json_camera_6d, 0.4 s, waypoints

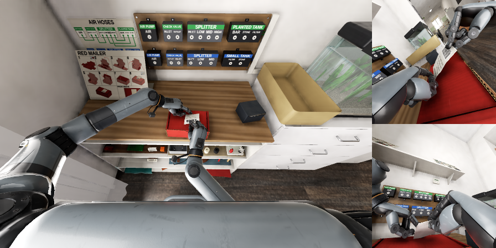R 29 -5 603, -20 -59 78, 47 -76 -45, 0, tips 16 38 124, 24 48 124, 6 44 67, -13 42 60. L -36 -52 716, 26 51 82, -94 32 9, 0, tips 35 -78 95, 30 -112 120, 6 -40 65, -13 -38 60. Base. Head 0 55. Camera 1424, 0 -57 -82
{"right": {"position": [0.029, -0.005, 0.603], "rotation": [-0.860, -0.276, -0.429, 0.469, -0.757, -0.454], "gripper": 0.000, "thumb": [0.016, 0.038, 0.124], "index": [0.024, 0.048, 0.124], "middle": [0.006, 0.044, 0.067], "ring": [-0.013, 0.042, 0.060]}, "left": {"position": [-0.036, -0.052, 0.716], "rotation": [0.216, 0.796, -0.566, -0.942, 0.321, 0.093], "gripper": 0.000, "thumb": [0.035, -0.078, 0.095], "index": [0.030, -0.112, 0.120], "middle": [0.006, -0.040, 0.065], "ring": [-0.013, -0.038, 0.060]}, "base": [0.000, 0.000, 0.000], "head": [-0.002, 0.961]}

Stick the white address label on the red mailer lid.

{"right": {"position": [0.029, -0.006, 0.604], "rotation": [-0.860, -0.276, -0.428, 0.469, -0.758, -0.453], "gripper": 0.000, "thumb": [0.019, 0.045, 0.122], "index": [0.024, 0.047, 0.123], "middle": [0.006, 0.044, 0.067], "ring": [-0.013, 0.042, 0.060]}, "left": {"position": [-0.040, -0.059, 0.705], "rotation": [0.211, 0.798, -0.564, -0.959, 0.282, 0.041], "gripper": 0.000, "thumb": [0.035, -0.077, 0.095], "index": [0.029, -0.096, 0.124], "middle": [0.006, -0.040, 0.065], "ring": [-0.013, -0.038, 0.060]}, "base": [0.000, 0.000, 0.000], "head": [-0.001, 0.961]}
